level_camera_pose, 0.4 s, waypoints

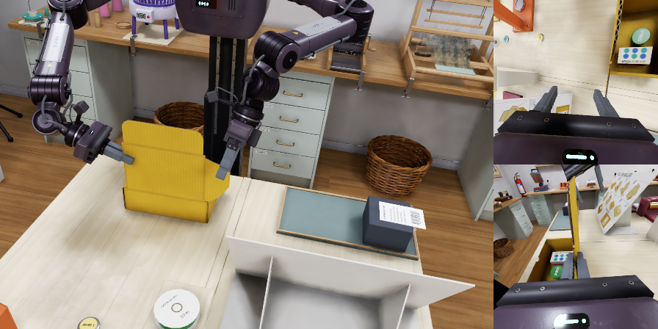R -247 629 892, 93 36 -11, -12 0 -99, 5. L -6 577 796, -31 90 -31, 15 37 92, 70. Base. Camera 804, 4 57 82, 100 -8 0
R438657473593536489488500401005 L498644449469590469515537592070 B500500500

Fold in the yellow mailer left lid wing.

R439658473592537489488500401000 L498654458465592481516526595070
